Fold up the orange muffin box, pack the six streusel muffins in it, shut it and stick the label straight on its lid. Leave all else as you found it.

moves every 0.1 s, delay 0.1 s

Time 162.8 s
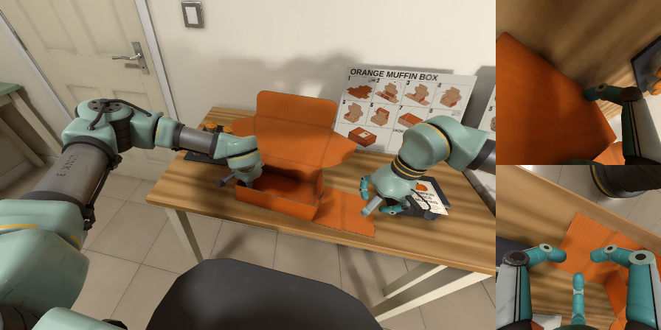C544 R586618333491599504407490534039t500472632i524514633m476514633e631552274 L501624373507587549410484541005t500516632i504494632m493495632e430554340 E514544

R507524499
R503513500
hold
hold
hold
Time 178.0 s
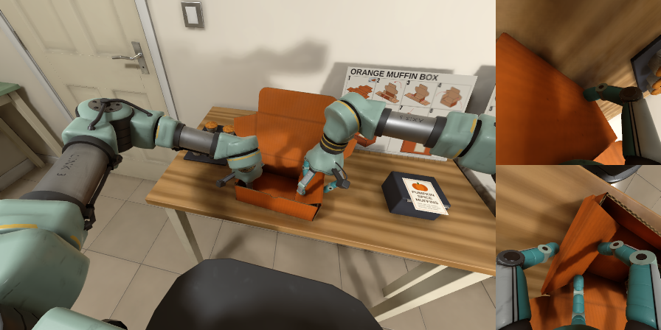C544 R548612351492600503406491534066t500459643i535521643m464521643e604545301 L501624372507587550410483541005t500516632i504494632m493495632e431554340 E514544

Rm499498501
hold
hold
hold
R501506501502501498500t500504495i496497494m504496494
R501510502505501496500t500504494
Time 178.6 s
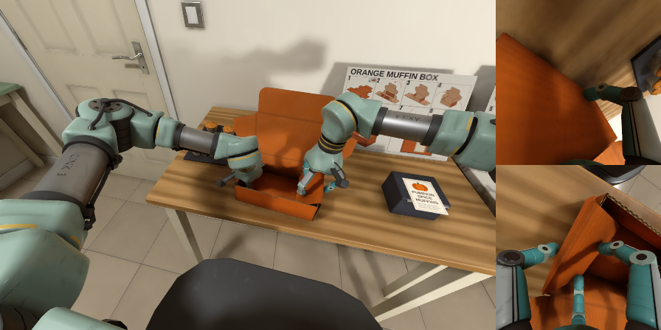C544 R548612350494600503406493534066t500460643i535521643m464521643e602544301 L501624372507587550410483541005t500516632i504494632m493495632e431554340 E514544

R502514502508501494500t500505494i496497494m504497494
R502514503510500494500i495496494m505497494
R502512503510500493500t500502498i494496495m504497495
R503510503510500494500i495496496m504497496
R503508503511500493500t500502498i495496499m504498499
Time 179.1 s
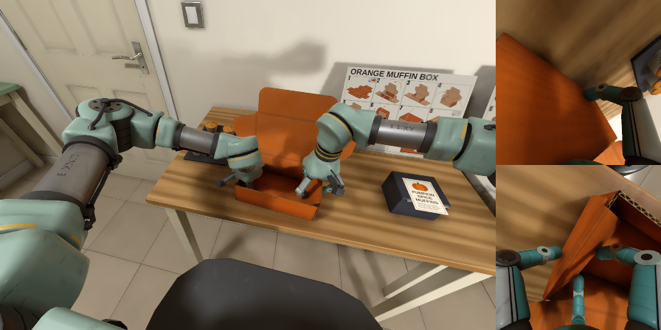C544 R548616351501599514406496534051t500466636i529518633m472516634e602545302 L501624372507587550410483541005t500516632i504494632m493495632e431554340 E514544

R503507504511500493500t500503497i496496500m504498500
R503507504511500493500t500503498i496496500m505498500
R502506504510500494500t500503499i496496500m505497500
R503507504510500494500t500503500i496496500m505497500
R503507503510500493500t500503500i496496500m505497500
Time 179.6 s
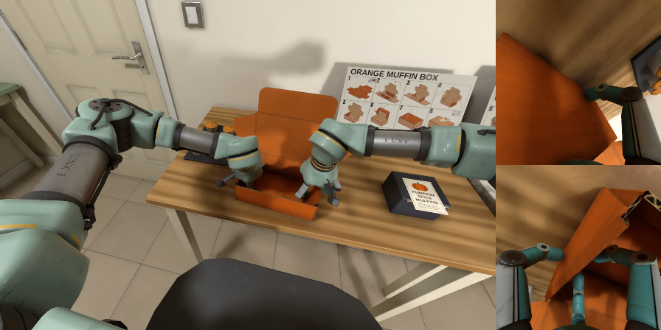C544 R550619353510596528406500534040t500470633i523515633m478513633e602545302 L501624372507587550410483541005t500516632i504494632m493495632e431554340 E514544

R503506503510500493500i496496500m505497500e493498504
R503506503510500493500t500503500i496495500m505497500e493496504
Rt500501500m501499500
R503505503i496495499
R503504503502500499500t500500499i496495499
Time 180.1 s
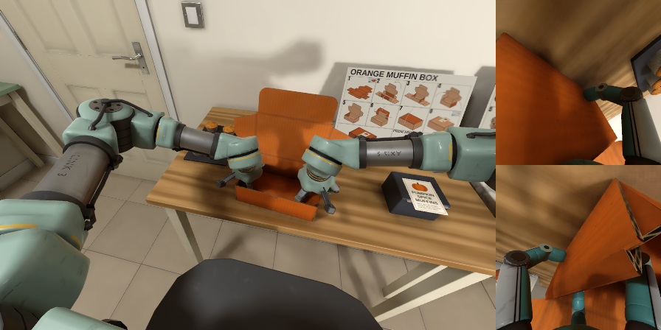C544 R550620354517591539406503534031t500472633i519514633m484510633e600544303 L502625373507587550410483541005t500516632i504494632m493495632e431554340 E514544

hold
Ri497494500
Ri497494500
hold
Rt500496501i497493499
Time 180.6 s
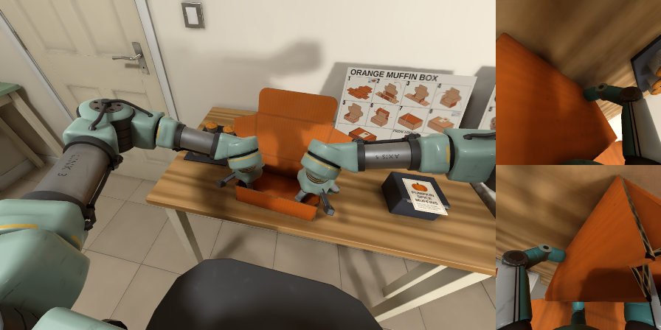C544 R550621355517590541406503534030t500471632i516514633m483510633e600545303 L502625373507587550410483541005t500516632i504494632m493495632e431554340 E514544

Ri496493499
R502502501
R501501501i496493499
R501501501i496493498
Ri496493498
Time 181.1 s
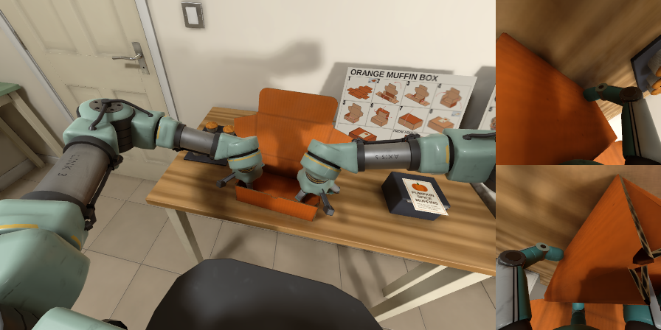C544 R550621355517590541406503534031t500468633i514512634m483510633e600545303 L502625372506587550410483541005t500516632i504494632m493495632e431554340 E514544

Ri496493498
Ri496493499
Ri496493499
Ri496493498
Ri495493498
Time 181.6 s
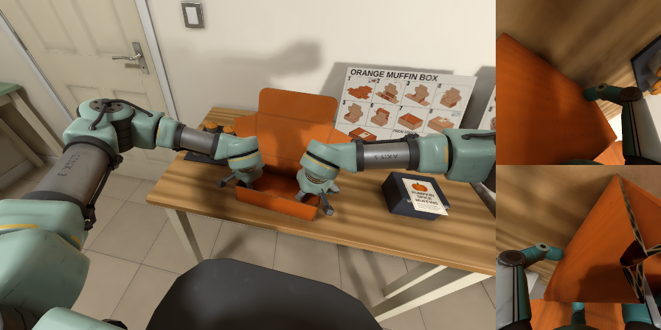C544 R550621355517590541406503534028t500468633i510510635m483510633e600545303 L502625372506587550410483541005t500516632i504494632m493495632e431554340 E514544

Ri495492498
hold
Ri495492498
Rt500507497i491490491m509495494
Rt500514493i483486482m518490487
R502501501t500519490i479482474m522487481
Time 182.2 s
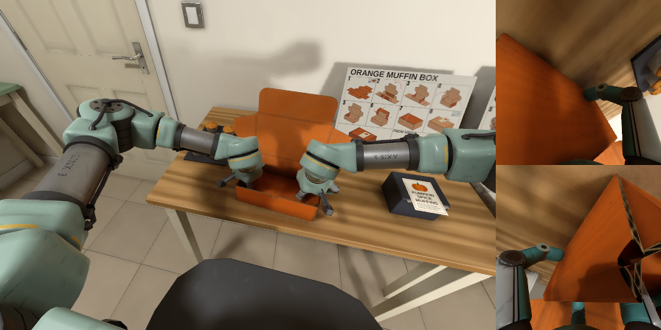C544 R550621355518590541406503534016t500471632i502507631m489506629e600545303 L502625372506587550410483541005t500516632i504494632m493495632e431554340 E514544

R500500501t500516491i484485480m516491486
Ri484487483m516492487
Rt500513493m516493487
hold
hold
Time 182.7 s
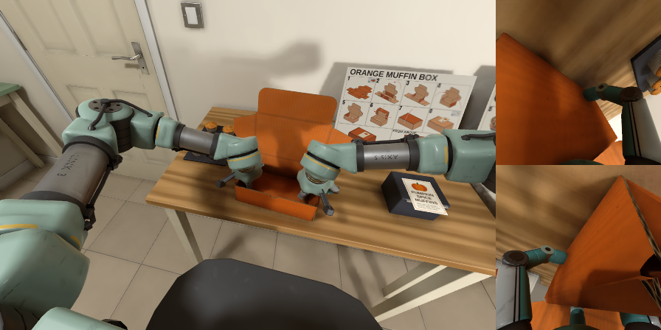C544 R550622355518590540406503534010t500475631i502503630m490503629e599545303 L501625372506587550410483541005t500516632i504494632m493495632e430554340 E514544

hold
R501497500
R504495499
R505495498m517493486
hold
hold
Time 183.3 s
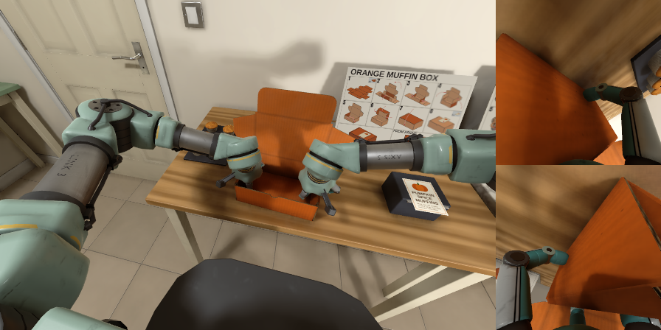C544 R551621354517590541406503534008t500477630i502503630m490503629e601545302 L501625372507587549410484541005t500516632i504494632m493495632e431554340 E514544

Ri483489482
hold
hold
R502496500
R502495500
R502494500
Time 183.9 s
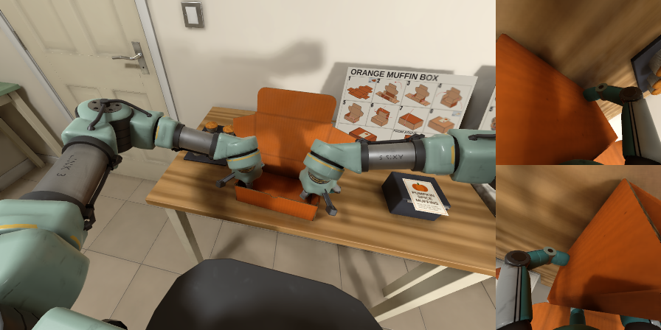C544 R552621354517590541406503534007t500478630i502503630m491503630e601544302 L501625372507587549410484541005t500516632i504494632m493495632e430554340 E514544

hold
hold
hold
hold
R502505500498501495500t500505497i487491486m513495489
R501513500496501490500t500503498i490492490m510497492
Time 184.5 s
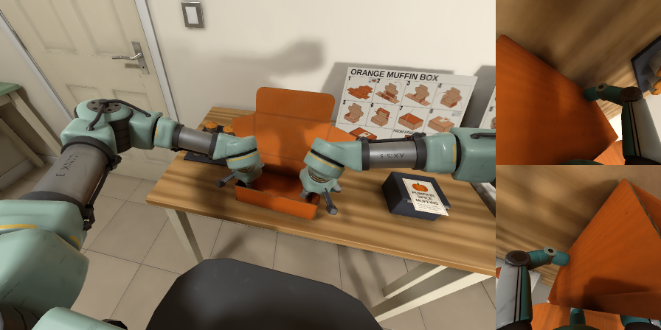C544 R552620354517590540406503534007t500478629i502503630m491503630e601544302 L501625372508587549410484542005t500516632i503494632m493495632e430554340 E514544

R501517500495501486500t500501499i492494492m507498494
R502518500495501486500t500500499i493495494m506500496
R502519499496501489500i495496496m505501498
R502520499t500500501i496497497m504501499
R502517499498500497500m504501499
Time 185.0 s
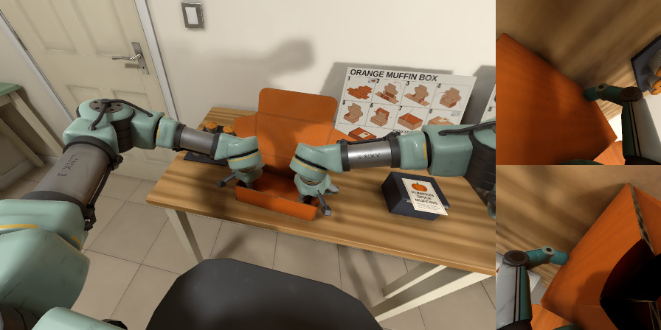C544 R552625355531588536408519534009t500476630i501502629m490502629e591544307 L502625373507587550410483541005t500516632i504494632m493495632e431554340 E514544

R503517499t500500501i497497497m503502499
R503517499i497497497
R504516500t500500499i497498498
Ri498499499m503502500
R505514500
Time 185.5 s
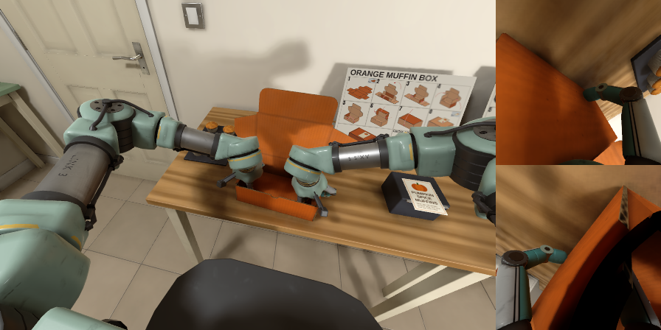C544 R551627355532589533408521534010t500473631i500500628m489503628e590546309 L502625373506587550410483541005t500516632i504494632m493495632e432554341 E514544

Rm503502501
Ri499500500
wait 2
R505504500502499499500t500503499i498500498m504501499
R505495500502498499500
R505488501505498501500
R505482501508498504500
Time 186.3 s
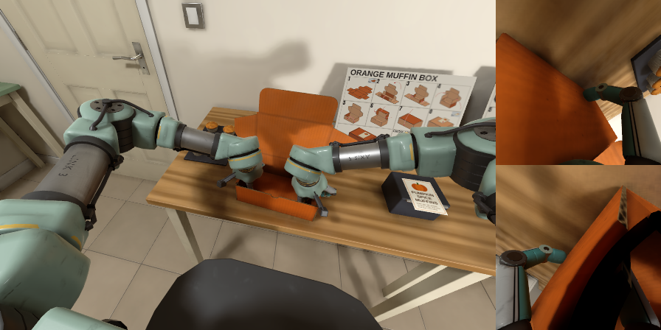C544 R551627355532589533408521533010t500473631i501500629m489503628e590545308 L502625373506587550410483541005t500516632i504494632m493495632e431554341 E514544

R505481500511498507500
R504487499511498508500
R503497500509498506500
R502506500
R501511500e503507499
